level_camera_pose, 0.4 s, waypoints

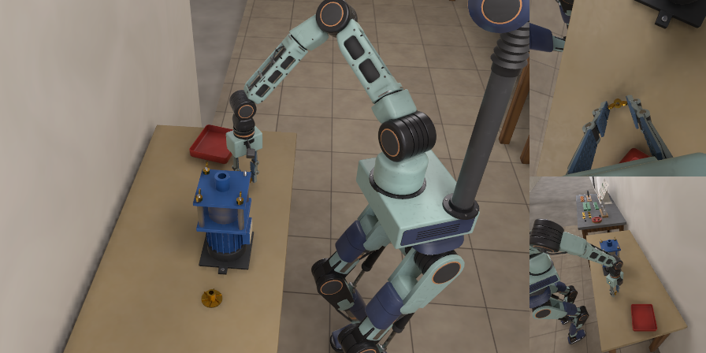R -61 1169 1307, 1 100 0, -87 1 -50, 40. Base. Camera 1212, 0 66 75, 100 0 0
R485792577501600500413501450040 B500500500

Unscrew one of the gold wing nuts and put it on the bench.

R485797577501600500413501450029
